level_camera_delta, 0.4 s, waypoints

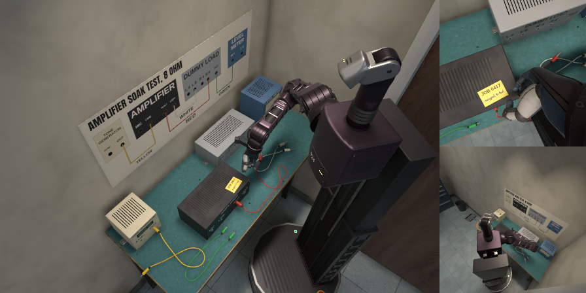R 79 1072 719, -27 67 -69, 0 72 69, 12, tips 14 22 91, 14 57 91, 5 36 62, -8 33 56, -18 33 50. Base. Camera 1234, -1 78 63, 100 2 0

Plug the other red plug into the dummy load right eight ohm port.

R500500500500500500501t499499500i500500500m500500500r500500500l501500500 B482445571
